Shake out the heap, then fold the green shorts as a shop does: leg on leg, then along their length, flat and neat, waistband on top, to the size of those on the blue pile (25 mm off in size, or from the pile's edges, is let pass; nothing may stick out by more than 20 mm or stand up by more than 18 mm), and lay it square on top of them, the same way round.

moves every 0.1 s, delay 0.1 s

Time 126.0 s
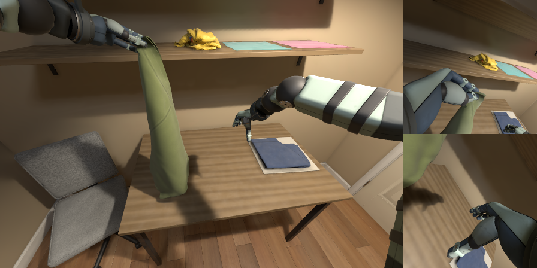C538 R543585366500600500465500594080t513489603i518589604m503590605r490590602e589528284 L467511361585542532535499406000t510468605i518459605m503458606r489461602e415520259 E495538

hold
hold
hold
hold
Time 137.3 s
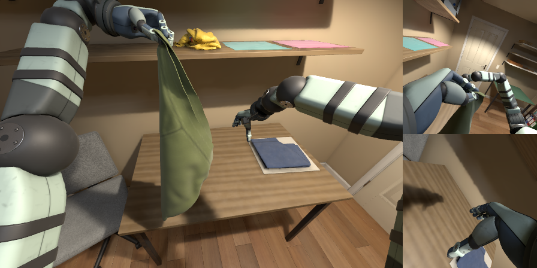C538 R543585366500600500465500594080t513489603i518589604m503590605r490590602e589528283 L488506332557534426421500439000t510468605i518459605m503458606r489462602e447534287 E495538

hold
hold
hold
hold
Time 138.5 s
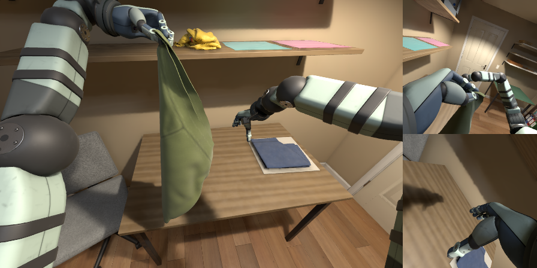C538 R543585366500600500465500594080t513489603i518589604m503590605r490590602e589528283 L488506332557534426421500439000t510468605i518459605m503458606r489462602e447534287 E495538

hold
hold
hold
hold
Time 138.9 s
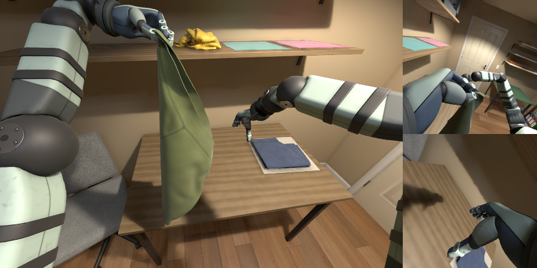C538 R543585366500600500465500594080t513489603i518589604m503590605r490590602e589528283 L488506332557534426421500439000t510468605i518459605m503458606r489462602e447534287 E495538

hold
hold
hold
hold
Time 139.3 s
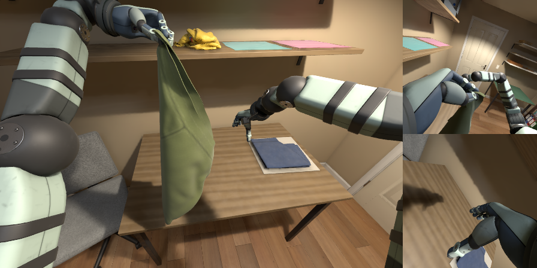C538 R543585366500600500465500594080t513489603i518589604m503590605r490590602e589528283 L488506332557534426421500439000t510468605i518459605m503458606r489462602e447534287 E495538

hold
hold
hold
hold
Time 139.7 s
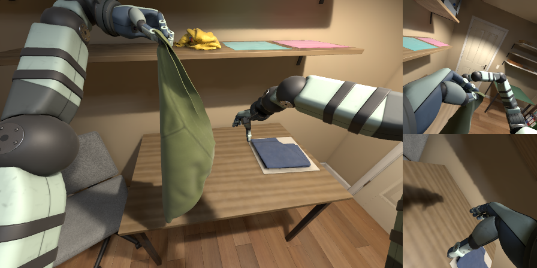C538 R543585366500600500465500594080t513489603i518589604m503590605r490590602e589528283 L488506332557534426421500439000t510468605i518459605m503458606r489462602e447534287 E495538

hold
hold
hold
hold
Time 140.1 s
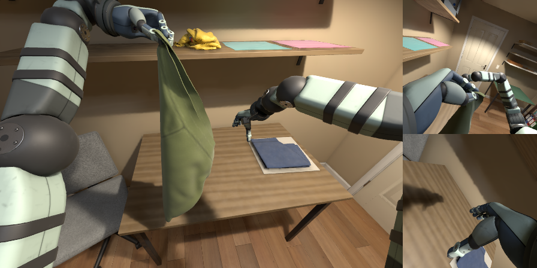C538 R543585366500600500465500594080t513489603i518589604m503590605r490590602e589528283 L488506332557534426421500439000t510468605i518459605m503458606r489462602e447534287 E495538

hold
hold
R498498497499500503500
R497496495498499506500
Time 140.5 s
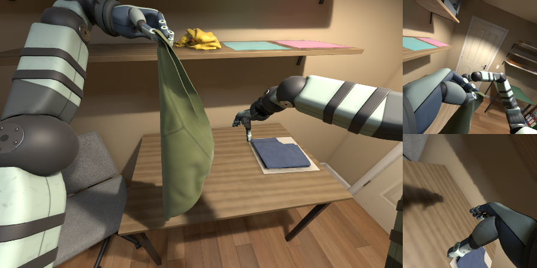C538 R543585365498600499465500594080t513489603i518589604m503590605r490590602e590528283 L488506332557534426421500439000t510468605i518459605m503458606r489462602e447534287 E495538

R496495492496499509500
R494494491495499512500
R493494490495499513500
R493494490494499513500
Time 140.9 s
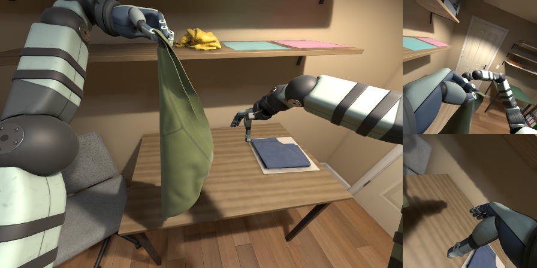C538 R540583362482598492464500593080t513489603i518589604m503590605r490590602e595531282 L488506332557534426421500439000t510468605i518459605m503458606r489462602e446534288 E495538

R493494490494498513500
R493494491495498513500
R493494490494499513500
R493494490494499513500
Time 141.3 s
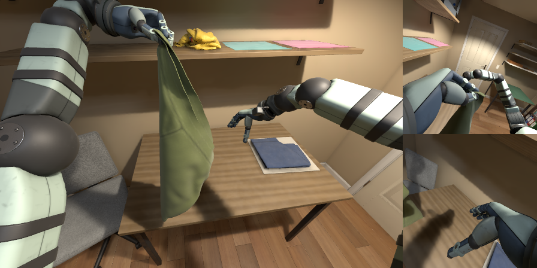C538 R537580358463591483461502592080t513489603i518589604m503590605r490590602e600535282 L488506332557534426421500439000t510468605i518459605m503458606r489462602e446534287 E495538

R493494490494499514500 L499500496
R493495490495498514500
R493495490495498513500
R492494490494499513500
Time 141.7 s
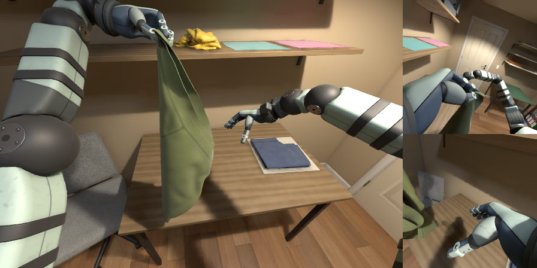C538 R533578354446580474459501591080t513489603i518589604m503590605r490590602e606541281 L488505332557534426421500439000t510468605i518459605m503458606r489462602e447534288 E495538

R492495490494499513500e509518503
R492495490495499513500e510519503
R492495490495498513500
R492495490494498513500
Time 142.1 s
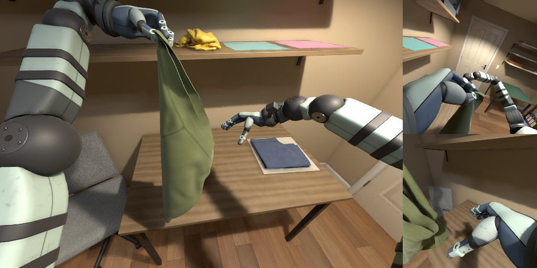C538 R530576350432565467457501590080t513489603i518589604m503590605r490590602e610549281 L488506332557534425421500439000t510468605i518459605m503458606r489462602e447534288 E495538

R492495490494499513500
R492495490495499513500
R493496491496499511500
R495497493497499508500
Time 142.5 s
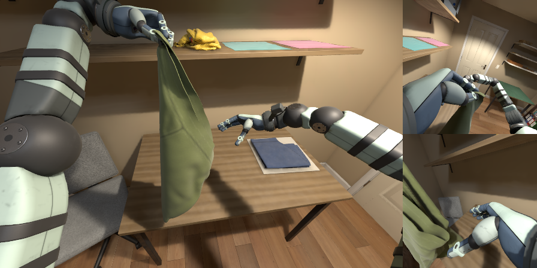C538 R526573346422549460455500589080t513489603i518589604m503590605r490590602e614555281 L488506332557534425421500439000t510468605i518459605m503458606r489462602e447534288 E495538

hold
hold
R498499498500500500500
hold
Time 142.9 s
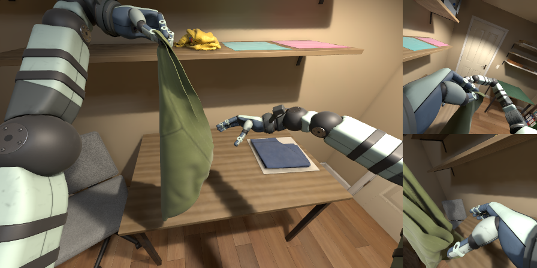C538 R526573345421546459455500589080t513489603i518589604m503590605r490590602e614557281 L488506332557534425421500439000t510468605i518459605m503458606r489462602e447534288 E495538

hold
hold
hold
hold
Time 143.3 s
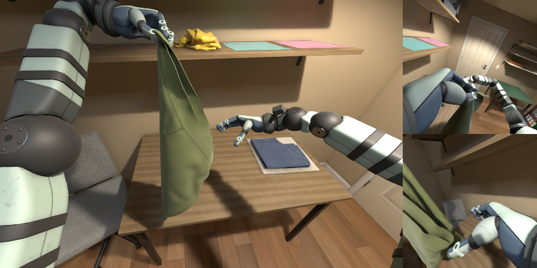C538 R526573345421546459455500589080t513489603i518589604m503590605r490590602e614557281 L488506332557534425421500439000t510468605i518459605m503458606r489462602e447534288 E495538

hold
R496500496500499500500
R493502494500497500500
R490505492500496500500
R488507490500495500500
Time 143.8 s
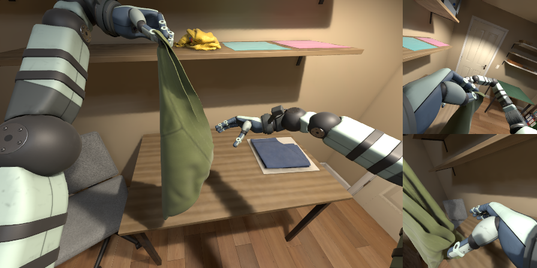C538 R524574344422546457452500588080t513489603i518589604m503590605r490590602e613557282 L488506332557534425421500439000t510468605i518459605m503458606r489462602e447534288 E495538

R487507488500494500500
R486507488500494500500
R486507489500494500500
R487507489500495500500
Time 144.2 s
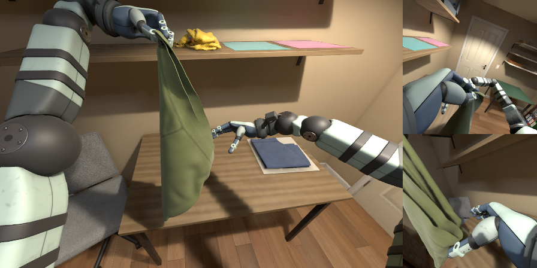C538 R519577339426545450444500583080t513489603i518589604m503590605r490590602e612557284 L488506332557534425421500439000t510468605i518459605m503458606r489462602e447534288 E495538

R489505491500496500500
R492503493500497500500
R496502495
R498500497
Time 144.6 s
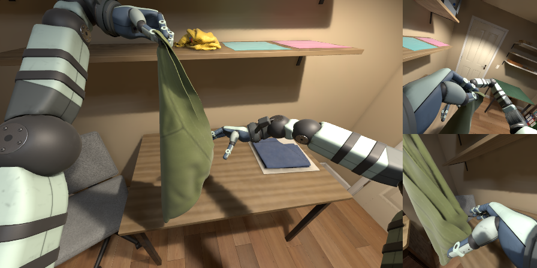C538 R515580336429545446440500580080t513489603i518589604m503590605r490590602e611558285 L488506332557534425421500439000t510468605i518459605m503458606r489462602e447534288 E495538

hold
hold
hold
hold
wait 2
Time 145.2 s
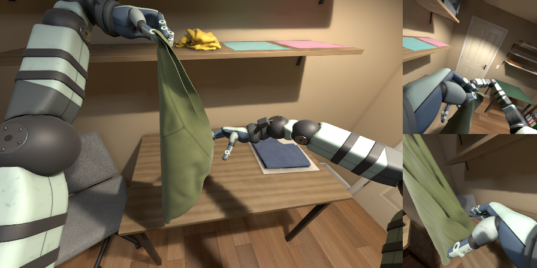C538 R515580336429545446440500580080t513489603i518589604m503590605r490590602e611558285 L488506332557534425421500439000t510468605i518459605m503458606r489462602e447534288 E495538

hold
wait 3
R498498498t500508501i500497501m500496500r500496500
R497497497t500510501i500495501m500495500r500494500
R496496496t500509501m500494500r500494500
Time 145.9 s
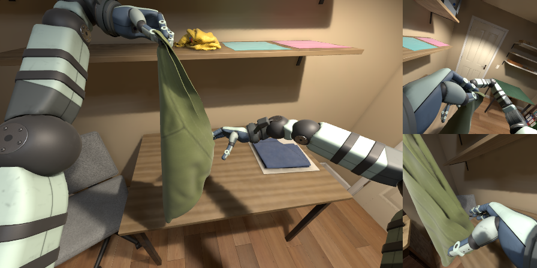C538 R514579336429545446440500580078t513495604i518586605m503586605r490587602e611557285 L488506332557534425421500439000t510468605i518459605m503458606r489462602e447534288 E495538

R495496495t500507500i500495500m500494500r500495500
R495496495t499507500i500495500m500495500r500494500
R496495496t499506500i500495500m500495500r500494500
R496495497t500506500i500495500m500495500r500494500
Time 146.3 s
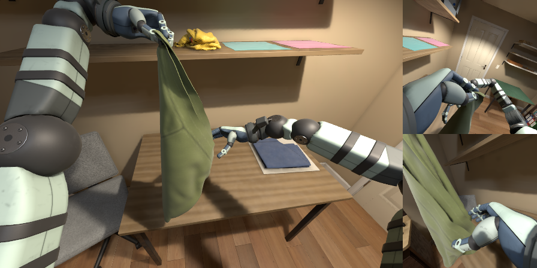C538 R513578335429545446440500580063t512504604i518579605m504580605r490579602e610557285 L488506332557534425421500439000t510468605i518459605m503458606r489462602e447534288 E495538

R496496496t500506500i500495500m500495500r500494500
Rt500506500i500495500m500495500r500494500
Rt500505500i500495500m500495500r500495500
Rt500505500i500495500m500495500r500495500
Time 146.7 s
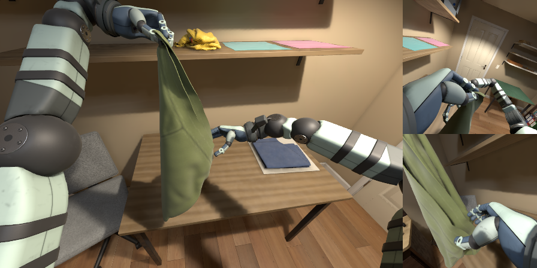C538 R512577334429545446440500580050t512511604i518573605m504573605r490572602e610556285 L488506332557534425421500439000t510468605i518459605m503458606r489462602e447534288 E495538

Ri500495500m500495500r500495500
Rt500503500i500495500m500495500r500495500
Rt500503500i500495500m500495500r500495500
Rt500503500i500495500m500495500r500495500
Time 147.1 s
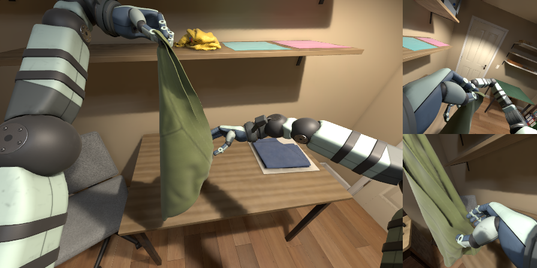C538 R512577334429545446440500580040t513515604i518567605m504567605r490566602e610556285 L488506332557534425421500439000t510468605i518459605m503458606r489462602e447534288 E495538

Rt500503500i500495500m500495500r500495500
Rt500503500i500495500m500495500r500495500
Rt500503500i500495500m500495500r500495500
Rt500503500i500495500m500495500r500496500
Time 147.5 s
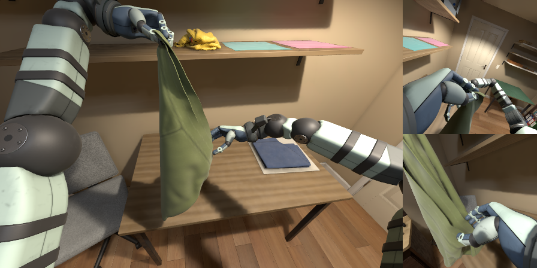C538 R512577334429545446440500580030t513518604i518561605m504561605r490560602e610556285 L488506332557534425421500439000t510468605i518459605m503458606r489462602e447534288 E495538

Rt500503500i500495500m500495500r500495500
Rt500503500i500495500m500495500r500496500
Rt500504500i500495500m500495500r500496500
Rt500504500i500495500m500495500r500496500
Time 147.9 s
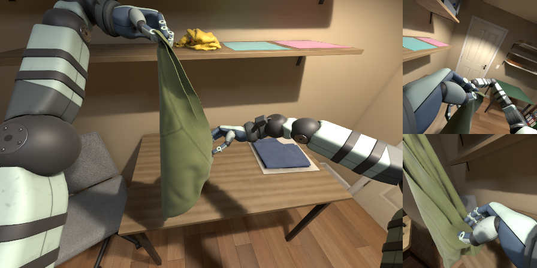C538 R512577334429545446440500580020t513522604i518555605m504555605r490555602e610556285 L488506332557534425421500439000t510468605i518459605m503458606r489462602e447534288 E495538

Rt500504500i500495500m500495500r500496500
Rt500504500i500495500m500495500r500495500
Rt500504500i500494500m500495500r500495500
Rt500504500i500494500m500495500r500495500
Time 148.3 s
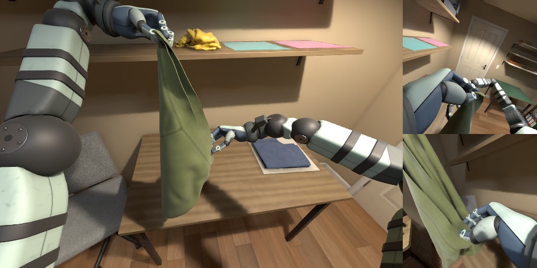C538 R512577334429545446440500580009t513526604i518548606m504549605r490549602e610556285 L488506332557534425421500439000t510468605i518459605m503458606r489462602e447534288 E495538

Rt500504500i500494500m500495500r500495500
Rt500505500i500494499m500495500r500495500
Rt500505500i500493498m500495500r500495500
Rt500505500m500495500r500495500
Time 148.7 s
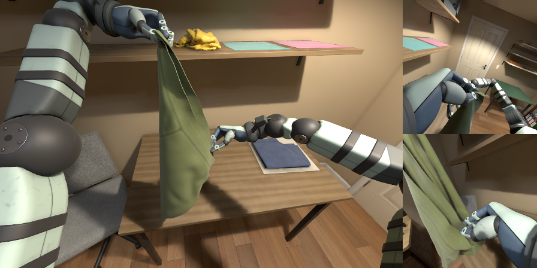C538 R512577334429545446440500580000t513530605i518542605m504543606r490543602e610556285 L488506332557534425421500439000t510468605i518459605m503458606r489462602e447534288 E495538

Rt500506500m500495500r500495500
Rt500508500
Rt501511497i499496499m500496498
Rt503525489i498487494m501492495
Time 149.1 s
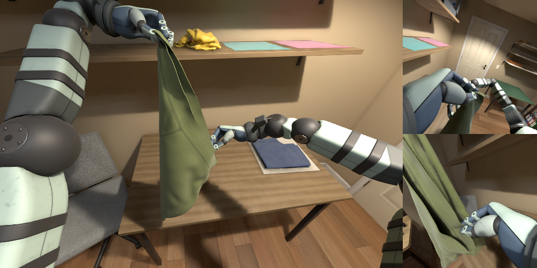C538 R512577334429545446440500580000t512531606i518542606m503541607r490538602e610556285 L488506332557534425421500439000t510468605i518459605m503458606r489462602e447534288 E495538

Rt505535481i497480490m501488493
Rt505536480i497480489
hold
hold
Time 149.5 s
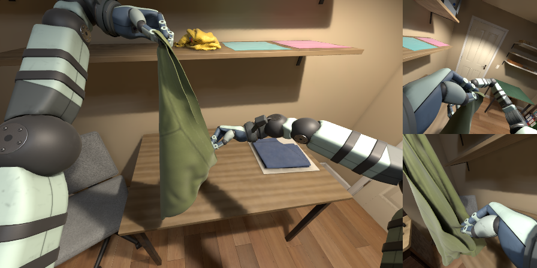C538 R512577334429545446440500580000t511534605i518539605m504540606r490538602e610556285 L488506332557534425421500439000t510468605i518459605m503458606r489462602e447534288 E495538

Ri497482490m501488493
hold
hold
hold
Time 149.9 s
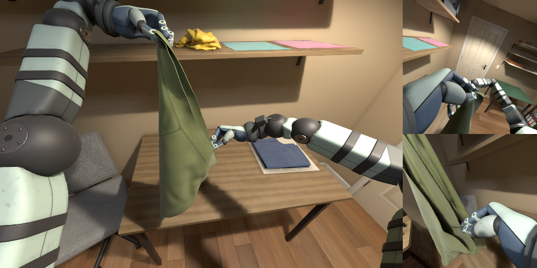C538 R512577334429545446440500580000t511534605i518540605m503540606r490538602e610556285 L488506332557534425421500439000t510468605i518459605m503458606r489462602e447534288 E495538

hold
hold
hold
hold
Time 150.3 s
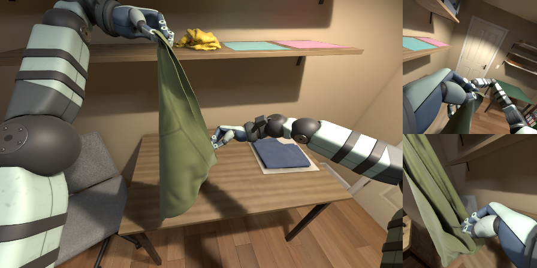C538 R512577334429545446440500580000t511534605i518540605m503540606r490538602e610556285 L488506332557534425421500439000t510468605i518459605m503458606r489462602e447534288 E495538

hold
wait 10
Rm502489493
Rt504521491i499493497m500500498r498509502
Rt501489502i500521504m500524503r497530504
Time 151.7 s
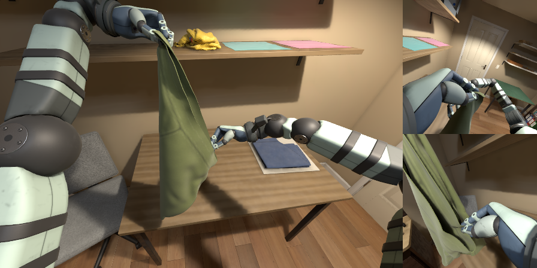C538 R512577334429545446440500580000t511534605i518540605m503540606r490538602e610556285 L488506332557534425421500439000t510468605i518459605m503458606r489462602e447534288 E495538

Rt501463500i500541501m499537501r498542501
Rt502456499i500538500m501536499r499535498
Rt501469498i499523498r502519496
Ri499511498m501512498r503509497
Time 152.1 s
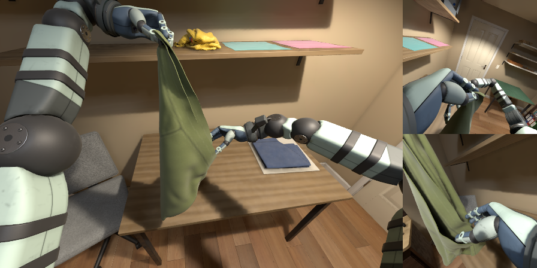C538 R512577334429545446440500580065t512500606i519578607m502577607r487580604e610556285 L488506332557534425421500439000t510468605i518459605m503458606r489462602e447534288 E495538

hold
hold
R500500498
hold
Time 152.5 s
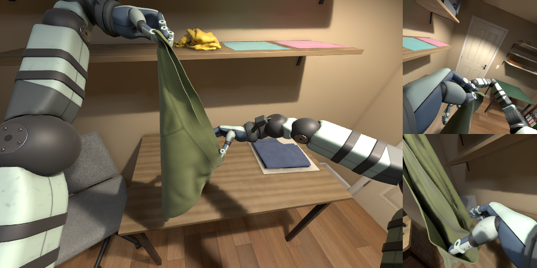C538 R512577334429545446440500580079t513493604i518585606m503585606r490586602e610556285 L488506332557534425421500439000t510468605i518459605m503458606r489462602e447534288 E495538

R500500498
R500500498
R500500498
R500500498
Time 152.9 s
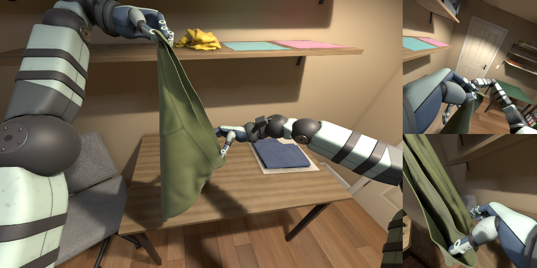C538 R512577334429545446440500580079t513493604i518585606m503585606r490586602e611557285 L488506332557534425421500439000t510468605i518459605m503458606r489462602e447534288 E495538

R500500497
hold
R500499498
R501500498
